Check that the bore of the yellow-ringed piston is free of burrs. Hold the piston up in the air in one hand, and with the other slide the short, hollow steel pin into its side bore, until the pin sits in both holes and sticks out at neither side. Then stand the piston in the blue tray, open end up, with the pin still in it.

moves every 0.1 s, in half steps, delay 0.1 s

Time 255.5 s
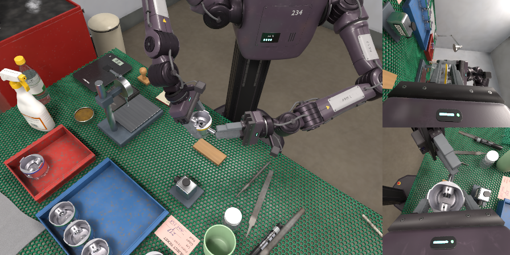C552 R512673386552584484469501405073e469577470 L521666376401500485500400500022e657660424

L488502514
L488502514
hold
L498498504
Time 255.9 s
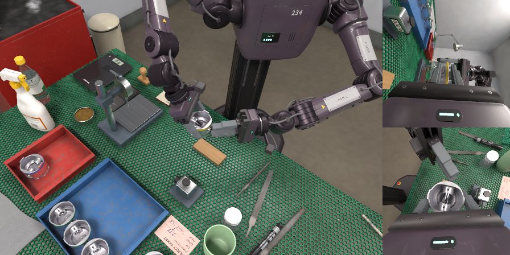C552 R512673386552584484469500405073e469577470 L518667379401500485500400500022e655661424

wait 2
L502496503
L499494506
L495494506
L493494508
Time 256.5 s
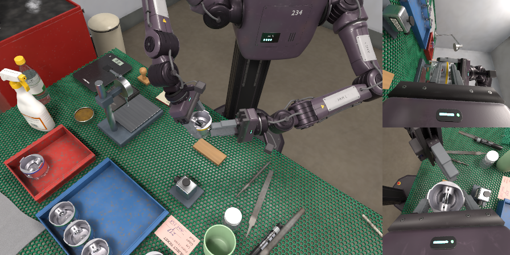C552 R512673386552584484469500405073e469577470 L517666379401500485500400500022e655661424

L493496508
L495498509
L496500508
L499498506e496494495
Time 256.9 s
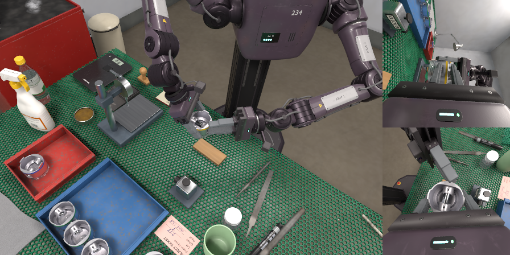C552 R512673386552584484469501405073e469577470 L516666380401500485500400500022e653661424

L502498503
L507498499
L516498501
L524498504
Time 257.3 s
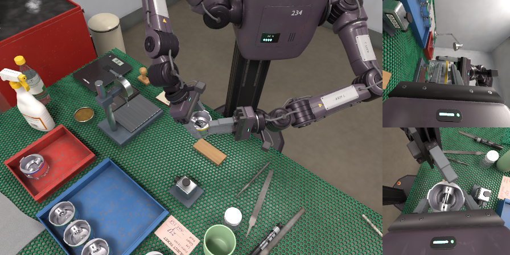C552 R512673386552584484469500405073e469577470 L516666380401500485500400500022e654661424

L531504507
L533508507
L531510507
L522512506
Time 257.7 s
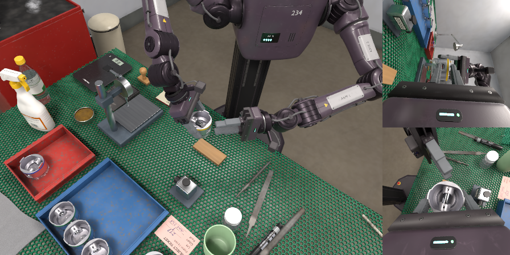C552 R512673386552584484469500405073e469577470 L522667381401500485500400500022e659661425

L511508504
hold
hold
R494498499500504500500 L509496498
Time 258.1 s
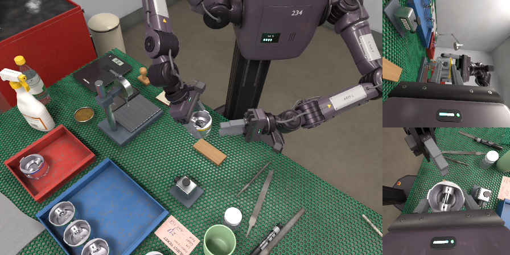C552 R512673386552584484469500405073e469577470 L524669381401500485500400500022e661662427

R485500494500508500500 L521494494
R472504484500516500500 L537492486
R461508472498524501500 L549492482
R452510461498534501500 L554492478
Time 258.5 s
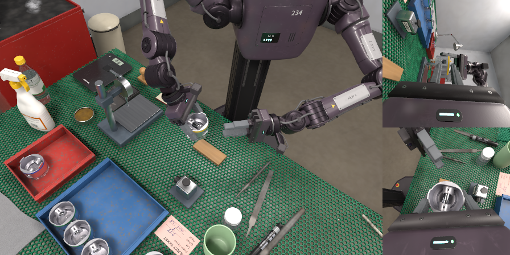C552 R508673384551584480463501407073e468579470 L529668379401500485500400500022e664661427

R449512456500542500500 L552490480
R448512449500548500500 L539490485
R450512445498552501500 L524494492
R450512445498554501500 L513496497
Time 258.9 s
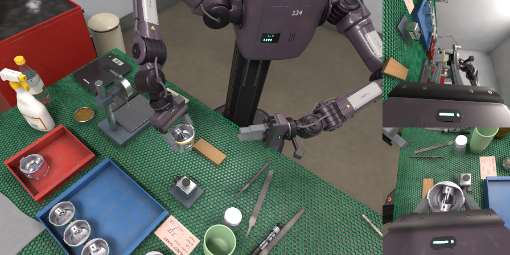C552 R497677374542584466436501423073e465583469 L539667374401500485500400500022e671658430

R450514445498554501500
R448512446498554501500
R450512448500554500500
R450512448500554500500
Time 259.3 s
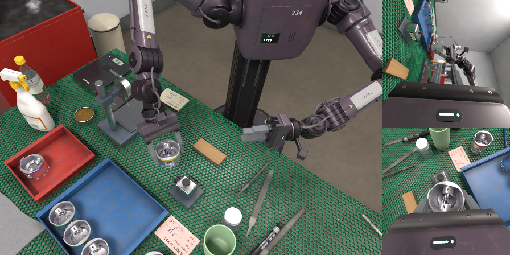C552 R485681361524584452411500455073e463587464 L540666374401500485500400500022e672658430

R450512448498552501500
R451510450498550501500
R453510453498550501500
R453510453498552501500
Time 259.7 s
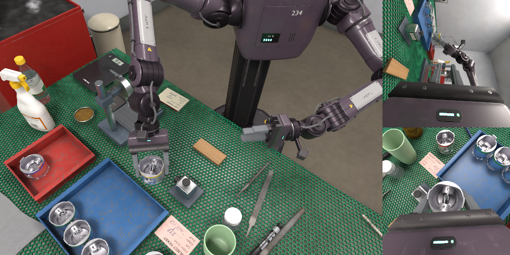C552 R473685349504584446400501494073e465590454 L540666374401500485500400500022e672658430

R450510452498552501500
R450510452498552501500
R455514454498550501500
R463524463498542501500
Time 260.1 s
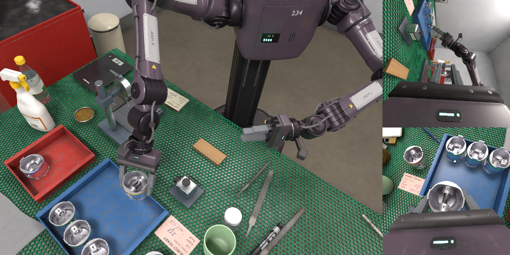C552 R461688338482584449406500533073e471593441 L540666374401500485500400500022e672658430

R471534472500534500500
R483544485500520500500
R495550494498508501500
R500546500498504501500
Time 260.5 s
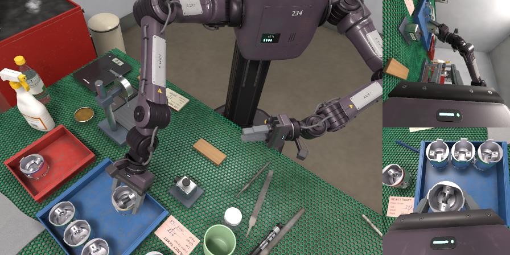C552 R454697331470584455417500556073e478600429 L540666374401500485500400500022e672658430

R501538502
R502526503
R501516504
R502506503
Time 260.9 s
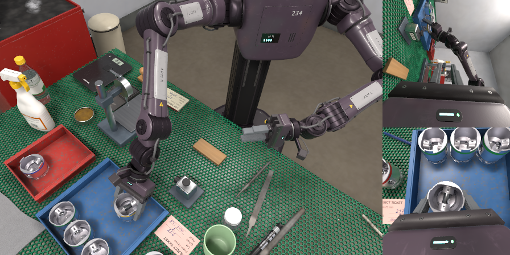C552 R454706331469584456418500558073e479606425 L540666374401500485500400500022e672658430

R502502503
R502498503
hold
L501500502
hold
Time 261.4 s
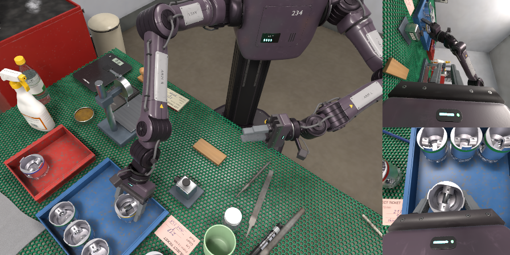C552 R454708331469584455418500558073e479607425 L541666374401500485500400500022e672658430

R502500503500500500521
hold
hold
hold
hold
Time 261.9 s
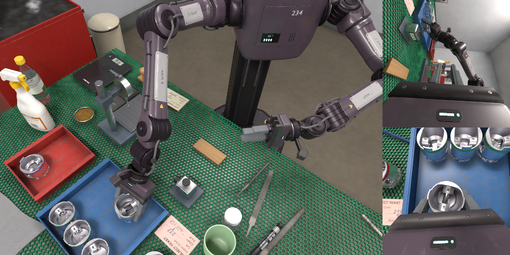C552 R454708331469584456418500558078e479607425 L540667374401500485500400500022e672658430

hold
R500494503
R502486506
R506474508
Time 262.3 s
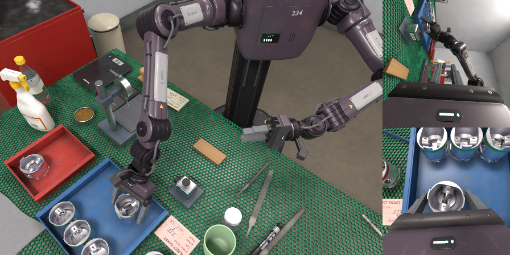C552 R454708331469584456418500558094e479607425 L540667374401500485500400500022e672658430

R509456511
R511442517
R512430519
R513424520
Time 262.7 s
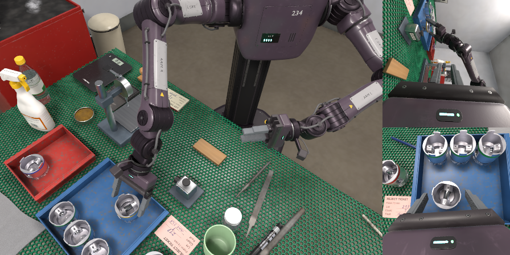C552 R456698333469584455418500558094e478601429 L540667374401500485500400500022e672658430

R513424520
R511430517
R510446513
R507464509
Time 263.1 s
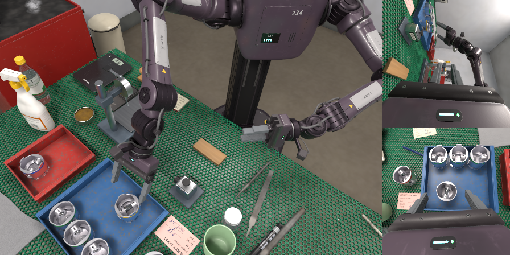C552 R458681337469584455418500558094e476591437 L541667374401500485500400500022e672658430

R504482505
hold
hold
hold
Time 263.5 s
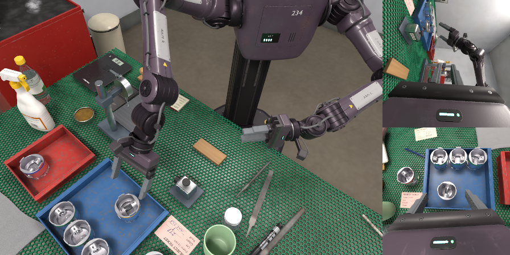C552 R459679337469584456418500558094e476590438 L540667374401500485500400500022e672658430

hold
hold
hold
hold
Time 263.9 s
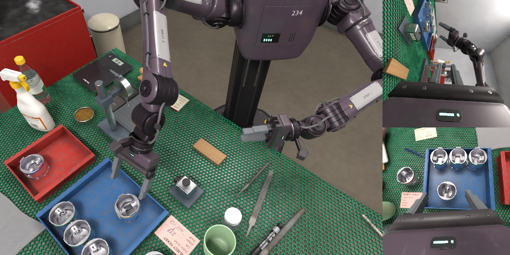C552 R459679337469584456418500558094e476590438 L540667374401500485500400500022e672658430

hold
hold
hold
hold
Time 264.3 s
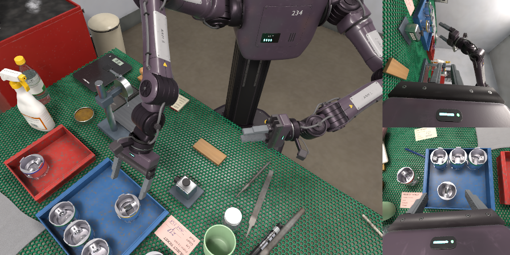C552 R459679337469584456418500558094e476590438 L540667374401500485500400500022e672658430

done
